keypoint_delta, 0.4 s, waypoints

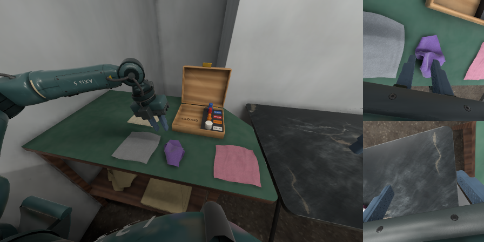R 469 225 166, 0 100 0, -98 0 22, 110. L -76 302 336, 26 96 2, 94 -25 -21, 28. Base. Head 13 39. Camera 406, 0 63 78, 100 0 0

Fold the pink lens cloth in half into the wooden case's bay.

R519523473476510486490490528 L500500500 B500500500 E501500
